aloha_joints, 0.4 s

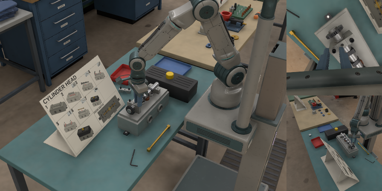R joints -56 21 -18 120 10 40 153, 386 285 158, 0 0 -100, 86 -52 0, 22. Torso joints 554. Camera -289 1296 1144, 43 -66 -61, -84 -54 0
[-0.986, 0.369, -0.316, 2.088, 0.181, 0.701, 2.666, 0.20, 0.554]

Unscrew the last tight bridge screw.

[-0.816, 0.354, -0.112, 2.093, 0.061, 0.686, 1.896, 0.00, 0.554]
